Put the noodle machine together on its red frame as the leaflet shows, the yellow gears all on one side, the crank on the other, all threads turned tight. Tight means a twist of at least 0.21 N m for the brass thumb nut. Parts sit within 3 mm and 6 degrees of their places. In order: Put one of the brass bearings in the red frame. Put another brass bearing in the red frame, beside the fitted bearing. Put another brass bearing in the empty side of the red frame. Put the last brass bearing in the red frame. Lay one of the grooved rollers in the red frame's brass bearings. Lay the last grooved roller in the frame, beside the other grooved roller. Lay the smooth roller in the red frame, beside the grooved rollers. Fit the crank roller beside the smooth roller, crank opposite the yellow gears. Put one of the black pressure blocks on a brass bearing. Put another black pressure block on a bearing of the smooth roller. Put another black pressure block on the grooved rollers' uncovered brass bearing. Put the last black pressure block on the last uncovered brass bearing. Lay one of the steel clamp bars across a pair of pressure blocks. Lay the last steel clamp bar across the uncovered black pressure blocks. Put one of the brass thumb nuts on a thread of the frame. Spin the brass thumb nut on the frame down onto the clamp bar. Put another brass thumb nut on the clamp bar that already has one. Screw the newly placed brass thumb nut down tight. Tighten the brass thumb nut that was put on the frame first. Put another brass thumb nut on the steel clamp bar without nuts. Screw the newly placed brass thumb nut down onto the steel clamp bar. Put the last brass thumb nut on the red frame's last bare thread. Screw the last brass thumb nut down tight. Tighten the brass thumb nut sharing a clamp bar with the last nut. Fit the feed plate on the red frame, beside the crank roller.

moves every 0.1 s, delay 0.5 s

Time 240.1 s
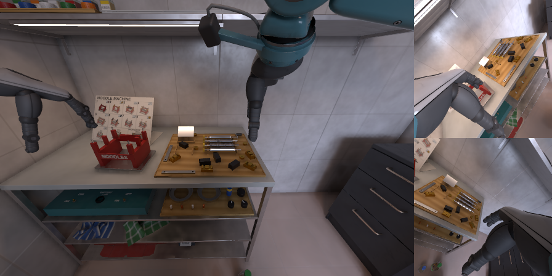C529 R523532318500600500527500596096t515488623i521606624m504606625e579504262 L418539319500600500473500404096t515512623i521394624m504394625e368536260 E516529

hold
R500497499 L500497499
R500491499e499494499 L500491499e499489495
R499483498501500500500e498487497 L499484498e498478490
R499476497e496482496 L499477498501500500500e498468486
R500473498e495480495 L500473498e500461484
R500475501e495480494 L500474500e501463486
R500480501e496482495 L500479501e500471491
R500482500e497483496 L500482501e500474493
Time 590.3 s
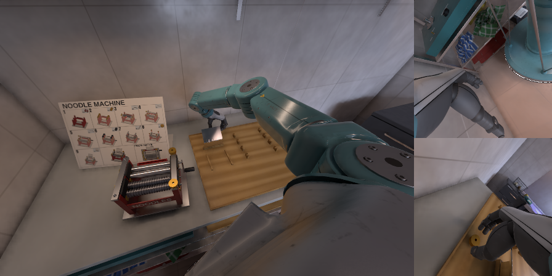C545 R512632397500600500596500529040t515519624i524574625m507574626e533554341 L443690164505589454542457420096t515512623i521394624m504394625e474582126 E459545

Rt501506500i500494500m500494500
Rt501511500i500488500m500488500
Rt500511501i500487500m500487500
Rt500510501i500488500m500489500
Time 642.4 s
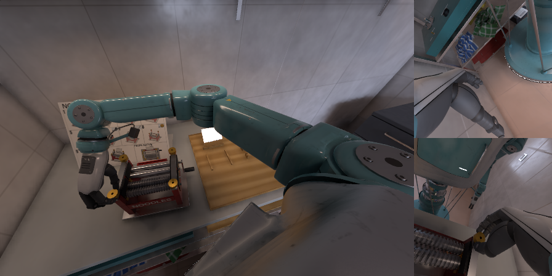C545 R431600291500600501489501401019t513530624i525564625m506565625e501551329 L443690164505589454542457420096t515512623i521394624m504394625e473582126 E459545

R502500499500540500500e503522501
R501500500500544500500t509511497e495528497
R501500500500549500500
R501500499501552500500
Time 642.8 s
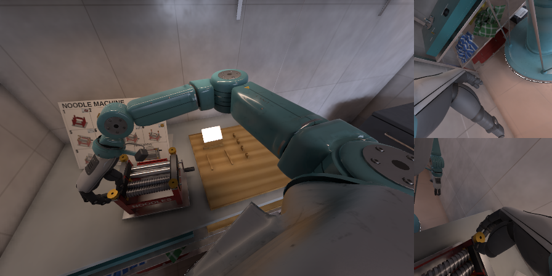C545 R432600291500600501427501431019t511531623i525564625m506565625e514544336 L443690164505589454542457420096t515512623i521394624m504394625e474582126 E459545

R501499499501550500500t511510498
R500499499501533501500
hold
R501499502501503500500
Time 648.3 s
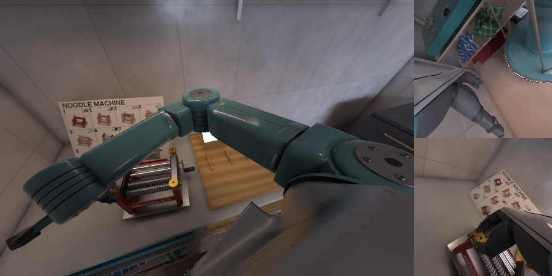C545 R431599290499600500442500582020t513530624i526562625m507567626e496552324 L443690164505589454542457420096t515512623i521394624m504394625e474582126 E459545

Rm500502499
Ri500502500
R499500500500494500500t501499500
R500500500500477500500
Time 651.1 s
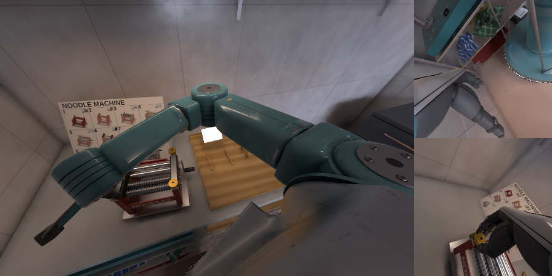C545 R431600290499600500423500564015t503532622i524560624m506565625e499551327 L443690164505589454542457421096t515512623i521394624m504394625e474582125 E459545

Rt502503500i499499500m500498500
Rt500499500i500501500m500501500
Rt501499500m500501500
Rt502499500i500502500m500502500
R499499498500500500500t502498500i500503500
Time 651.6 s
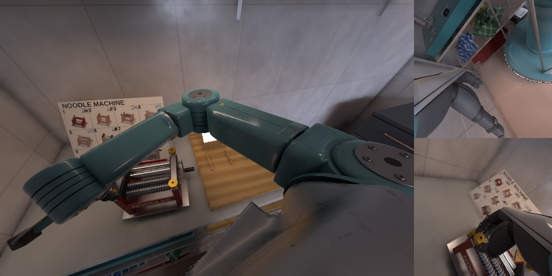C545 R431600290500600500442500581014t503533622i525560624m505563625e495553324 L443690164505589454542457421096t515512623i521394624m504394625e473582125 E459545

Rt506492501i500508500m500507499
Rt510490502i499508501m501508499
Rt510493502
Rt507498501m501500500
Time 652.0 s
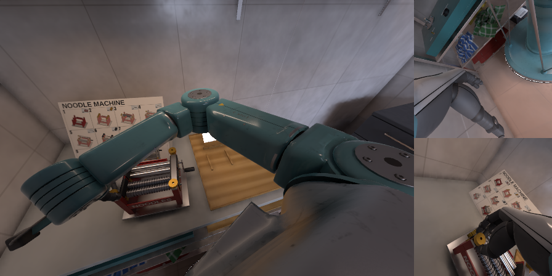C545 R431600290500600500442500581018t501531622i525562625m505565626e495552324 L443690164505589454542457421096t515512623i521394624m504394625e474582125 E459545

R501501501500493500500
R503501503500477500500e519494516
R504500504500464500500t501500500
R503499503500458500500
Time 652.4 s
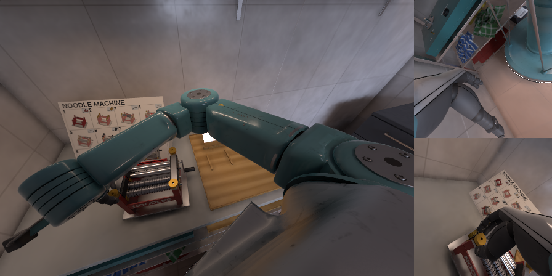C545 R431600289500600500442500581035t509522624i525570625m505573625e495552323 L443690164505589454542457420096t515512623i521394624m504394625e474582126 E459545

R502500501500456500500
R501500500499456500500e529494516
R500500500499463500500t500504500i499494500m500496500
R499499501499480501500t500510500i499489500m500490500
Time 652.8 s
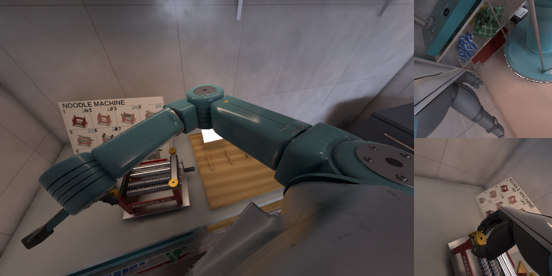C545 R431600290500600500426500567035t514522624i524571626m506572625e498551326 L443690164505589454542457420096t515512623i521394624m504394625e474582126 E459545

Rt500511500i500487500m500488500
Rt500511500i500500499m500489500
Rt501507498i499494498m500497498
Rt502519493i497488496m500493495
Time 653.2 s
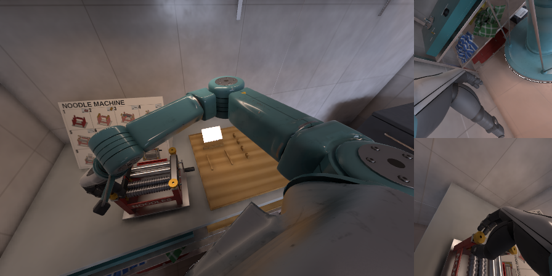C545 R432600291500600500401500510035t515522624i524571626m506572625e511549335 L443690164505589454542457420096t515512623i521394624m504394625e474582126 E459545

Rt503525489i497483494m499488493
hold
R501500500500506500500t502518493i498487495m500491496
R500500499500522499500i498488496
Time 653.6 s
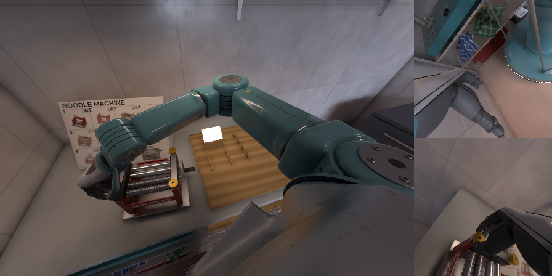C545 R431599291499600500400499499021t515529625i524565626m506564627e514549336 L443690164505589454542457420096t515512623i521394624m504394625e474582126 E459545

R500500498500536499500t503521492i497486495m500490495
R499500498501542500500t505524491i497485495m500488495
R499499498501543500500t509527490i497484495m500486494e466501479
R498499498500544500500t512527490
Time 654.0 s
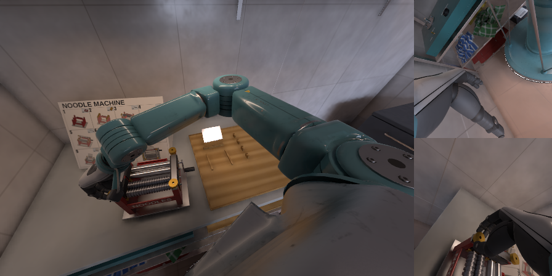C545 R432600291499600500400499500018t515531623i524564626m505564625e514549336 L443690164505589454542457420096t515512623i521394624m504394625e474582126 E459545

R498499498500537500500t515526490
R499499498501521500500t519526490m498485494
Rt522526490m498484493
Rt523527489
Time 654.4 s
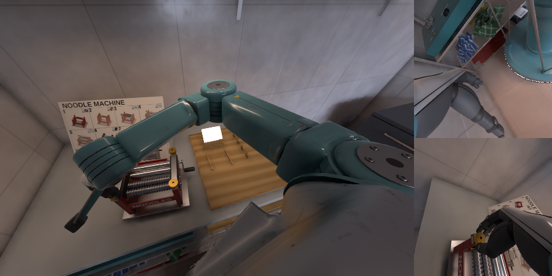C545 R431600290500600500413500549017t507532622i525562625m506564624e506551332 L443690164505589454542456421096t515512623i521394624m504394625e474582125 E459545

hold
Rt514517495i497493497m498490496
Rt503503500i499499500m499498500
Rt500499500i500501500m500501500
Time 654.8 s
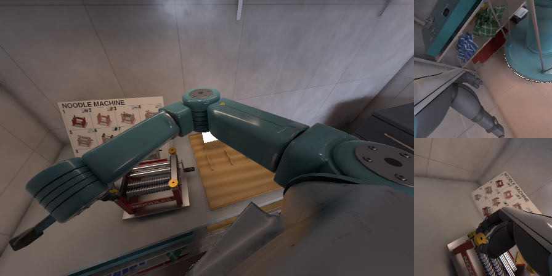C545 R431600290500600500439500580014t502533622i525559625m508565625e496552324 L443690164505589454542456421096t515512623i521394624m504394625e474582125 E459545

Rt501498500i500501500m500501500
Rt502498500i500502499m500501499
Rt502497500m500501499
Rt505492501i500510500m500506499
Rt510491502i500512500m499508500
Rt510494503i499508501m499505501
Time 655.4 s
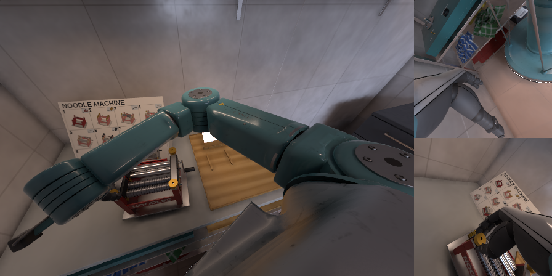C545 R431600290500600501440499580017t500532622i525560625m508567625e495552324 L443690164505589454542457421096t515512623i521394624m504394625e474582125 E459545

Rt507498502i499502501m499500501
R500499500t504500501m500497501
R500497500m500497500
R499493501
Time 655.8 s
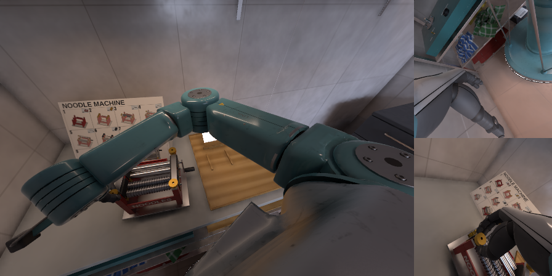C545 R431600290500600500440500580025t503527622i525565625m508570625e495552324 L443690164505589454542457420096t515512623i521394624m504394625e474582126 E459545

R499487504500499500500t501500500
R498483512500496500500t501499500i500501500m500501500
R496482523500493500500
R494484535500490500500e524486519
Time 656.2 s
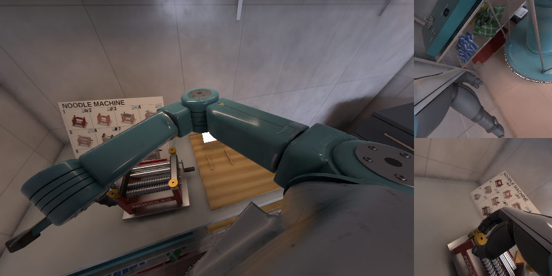C545 R431600290500600500441500580037t513521624i524572626m507574625e495552324 L443690164505589454542457420096t515512623i521394624m504394625e474582126 E459545

R493490547500486500500
R492497551500484500500
R493502548500486500500
R494504540500489500500
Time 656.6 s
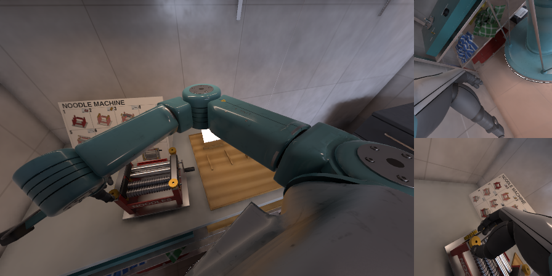C545 R430595292500600500439500579036t515521625i524572626m507572625e496549325 L443690164505589454542457420096t515512623i521394624m504394625e474582126 E459545

R496505527500492501500
R498504515500495501500
R499502506
hold
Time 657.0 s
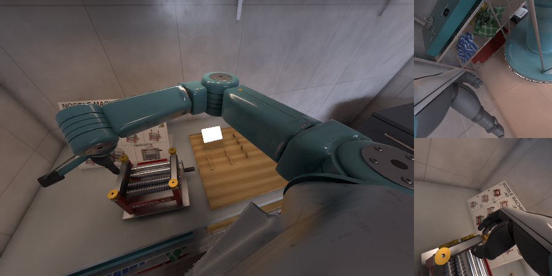C545 R427590310500600500425500566037t515521625i524573626m507573626e508546333 L443690164505589454542457420096t515512623i521394624m504394625e474582126 E459545

hold
hold
hold
hold
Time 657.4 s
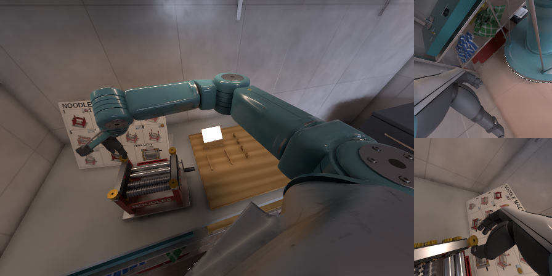C545 R425592322500600500417500556037t515521625i524573626m507573626e514548336 L443690164505589454542457420096t515512623i521394624m504394625e474582126 E459545

hold
R500501500
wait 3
R500504499
R500509499
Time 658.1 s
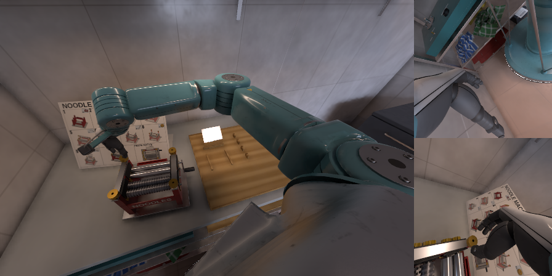C545 R425592323500600500417499555037t515521625i524573626m507573626e514548336 L443690164505589454542457420096t515512623i521394624m504394625e474582126 E459545

R500514500
R500516500e500505500
R500514500
R500508500t500504500i500496500m500497500
Rt500509500i500490500m500491500
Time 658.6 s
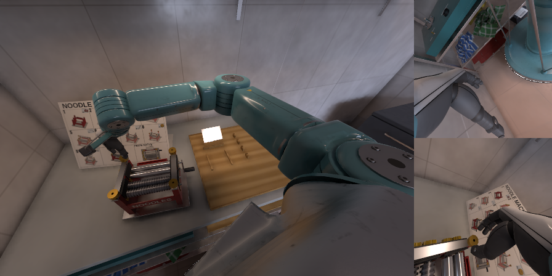C545 R425594323500600500417500555037t515521625i524573626m507573626e514548336 L443690164505589454542457420096t515512623i521394624m504394625e474582126 E459545

R500501500t500513500i500487500m500487500
Rt500512500m500487500
Rt500502499i499497499m499499499
Rt502513495i498493497m499496496
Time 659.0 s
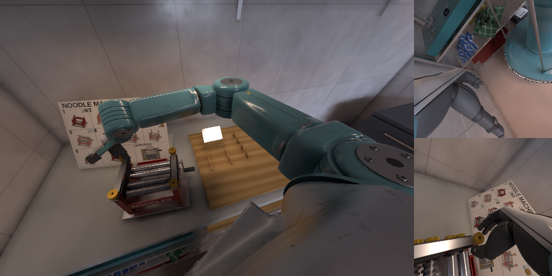C545 R425599322500600500417500555037t515521625i524573626m507573626e514550336 L443690164505589454542457420096t515512623i521394624m504394625e474582125 E459545

Rt503525489i497487494m499490493
Rt504529488i497484494m499487493
R500500500500503500500t504529488i497482494m499485494
R500499500500517500500i497481494
